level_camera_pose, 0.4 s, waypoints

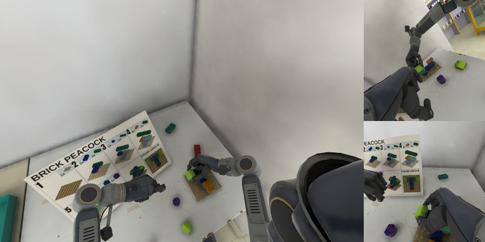R 43 633 233, -59 75 -30, -47 -1 89, 15, tips 16 27 124, 15 69 125, 6 45 62, -10 43 56, -22 42 51. L -105 634 152, 32 94 12, -88 34 -33, 29, tips 16 -16 107, 16 -77 107, 6 -44 74, -10 -40 66, -21 -39 59. Base. Head -15 50. Camera 711, 0 77 64, 100 0 0
R511658308441575470453499589015t500500500i500500500m500500500r500500500l500500500 L474659288532594512412534467029t500500500i500500500m500500500r500500500l500500500 B500500500 E500500

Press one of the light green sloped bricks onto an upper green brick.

R511654309441575470454498589019t501498500i500502499m500499501 L474658288532594512412534467029i500501500l501500499 E501500
